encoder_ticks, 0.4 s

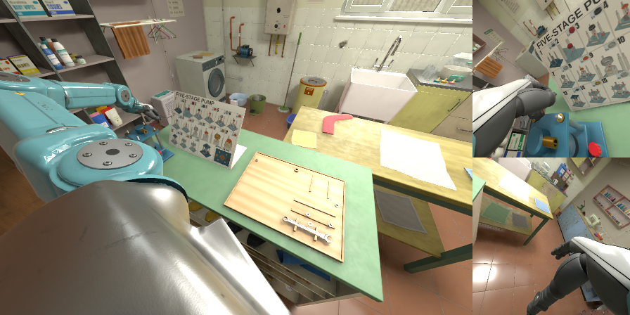R joints 94 102 -82 129 -110 69 -135, 371 -450 1142, 0 0 -100, 97 -24 0, 96, tips 15 -12 123, 21 106 124, 4 106 125. L joints 75 118 -99 74 100 -31 10, 158 808 1043, 0 0 -100, -60 -80 0, 0, tips 35 -81 94, 29 -112 121, 5 -40 69. Torso joints 400. Base. Head 53 45. Camera 89 65 1459, 43 57 -70, 80 -60 0
3114,3208,1118,3518,795,2837,512,96,15,-12,123,21,106,124,4,106,125,2900,3394,921,2892,3185,1691,2160,0,35,-81,94,29,-112,121,5,-40,69,400,0,0,2048,2649,2556

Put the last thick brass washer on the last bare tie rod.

3114,3208,1118,3518,796,2836,511,96,15,-12,123,21,106,124,4,106,125,2891,3403,948,2899,3182,1671,2161,0,33,-78,95,29,-110,121,5,-40,64,400,0,0,2048,2649,2556
